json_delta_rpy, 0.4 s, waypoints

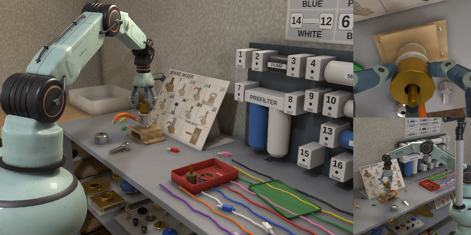R 546 319 145, 0 0 -100, -73 -68 0, 45, tips 0 -30 145, 26 16 146, -27 15 145. Base. Camera -345 -907 547, 63 72 -29, 75 -66 -1

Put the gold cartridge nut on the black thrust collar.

{"arm": {"position": {"x": 0.0, "y": -0.3, "z": 1.7}, "rotation": {"roll": -0.1, "pitch": -0.4, "yaw": 21.3}, "grip": 0.37, "thumb": {"thumb_x": 0.0, "thumb_y": -3.8, "thumb_z": 0.3}, "index": {"index_x": 3.5, "index_y": 1.4, "index_z": 0.4}, "middle": {"middle_x": -2.7, "middle_y": 2.3, "middle_z": 0.4}}, "base": {"forward": 0.1, "left": 0.0, "turn_left": 0.0}}
